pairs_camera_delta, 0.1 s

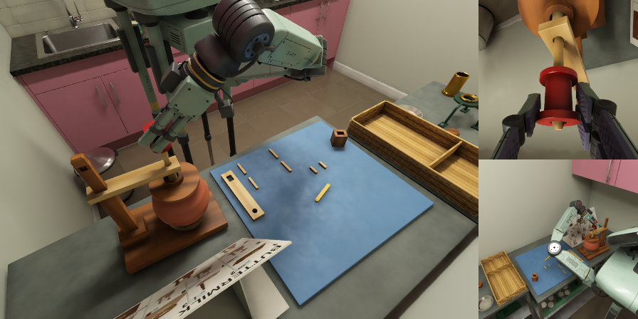R -161 -51 462, -68 56 48, 12 73 -68, 38. Base. Camera 622, -4 -68 -73

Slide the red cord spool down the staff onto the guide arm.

position x=+2 y=+18 z=+19 rotation rx=+0.0 ry=+0.0 rz=-0.1 grip=-38
